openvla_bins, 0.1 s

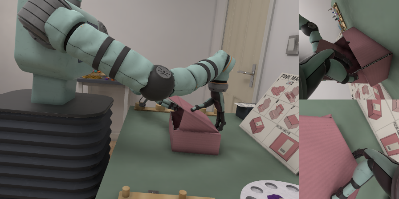R 190 75 783, -64 77 4, 74 60 31, 81, tips 13 -22 97, 18 100 97, 3 101 99. L 106 31 917, 91 41 5, 0 -13 99, 23, tips 13 -21 105, 18 -57 105, 4 -57 105. Base. Camera 1117, 8 -97 -21

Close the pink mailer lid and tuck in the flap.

128 128 128 128 128 128 255 128 128 128 128 128 128 128 128 128 120 127 128 128 128 128 176 128 134 128 128 124 128 128 124 128 128 128 128
